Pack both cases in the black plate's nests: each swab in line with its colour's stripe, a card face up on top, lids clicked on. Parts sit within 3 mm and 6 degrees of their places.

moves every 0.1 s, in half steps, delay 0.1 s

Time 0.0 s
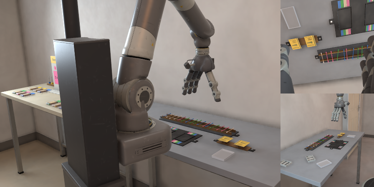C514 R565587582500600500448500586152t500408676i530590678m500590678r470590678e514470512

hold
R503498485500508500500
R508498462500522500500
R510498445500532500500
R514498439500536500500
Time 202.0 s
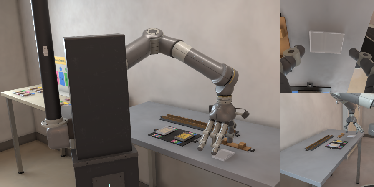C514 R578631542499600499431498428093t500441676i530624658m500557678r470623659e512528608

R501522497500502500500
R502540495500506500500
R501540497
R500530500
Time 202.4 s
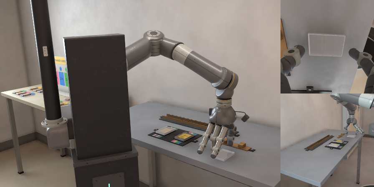C514 R578636542499600499429498429093t500441676i530624658m500557678r470623659e514532608

R497516499
hold
R500500500
hold
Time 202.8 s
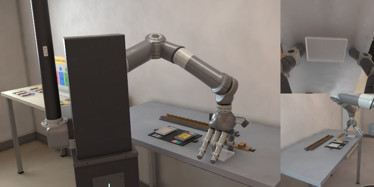C514 R578640542499600499429498430093t500440676i530624658m500557678r470623659e515534608

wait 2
Rt500505500i500501499m500495500r500502498
hold
Rm500495500
Rt500504500m500495500
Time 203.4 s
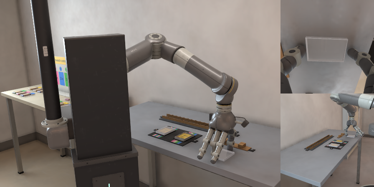C514 R578640542499600499429498430086t500443676i530623659m500553678r470622659e515534609

Rt500504500m500495500
Rt500505500m500495500
Rt500501500m500498500r500502498
Ri500500499r500500499
Ri500499501r500499500
hold
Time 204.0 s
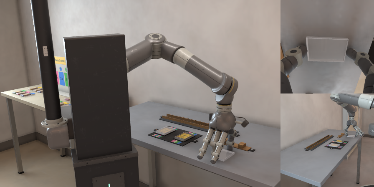C514 R578640542499600499429498430082t500445676i530622660m500551678r470621660e515534609

hold
hold
R498482501
R496464505
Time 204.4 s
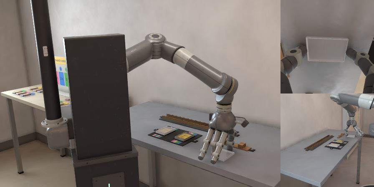C514 R578640542499600499429498430082t500445676i530621660m500551678r470616664e515534609

R486458521t500502500i500499500m500497500r500505496
R475464540
R465474559
R455486570i500498502
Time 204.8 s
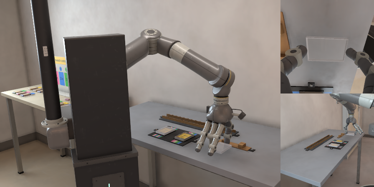C514 R575632546499600499429499430082t500445676i530620661m500550678r470618663e509528612

R451494575e428496548
R448498578e423498547
R446500582e420498541
R446500584e416500539
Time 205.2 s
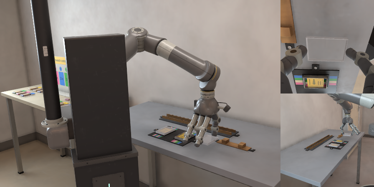C514 R564630563499600498429498430082t500445676i530618662m500550678r470619662e492526622

R446500584e415502535
R446500584e415500528
R448504578e422504522
R454510569e433510519
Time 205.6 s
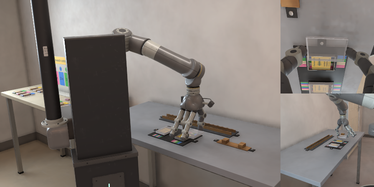C514 R552630582499600498429498430082t500445676i530618663m500550678r470619662e473527630

R470518547e457514513
R484522526e481516507
R494514510
hold
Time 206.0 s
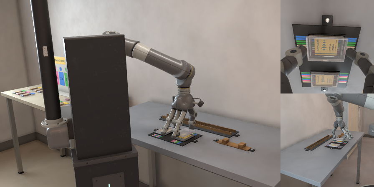C514 R545633593499600498429498430082t500445676i530618663m500550678r470619662e462530633

R500500500
hold
hold
hold
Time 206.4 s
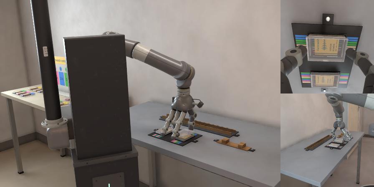C514 R545634593499600499429498430082t500445676i530618663m500550678r470619662e462530633

R500500500
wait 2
R502512499
R501524497m500498500r500501499
R501518497t500501500m500499500
R502504499502500499500t500499500m500501500r500501500
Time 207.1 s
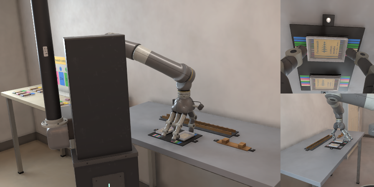C514 R545637593499600499429498430082t500445676i530618663m500550678r470619662e463532634

Rt500498500m500502500r500501499
Rt500496500m500504500
Rt500495500m500505500
Ri500503497m500505500r500503498
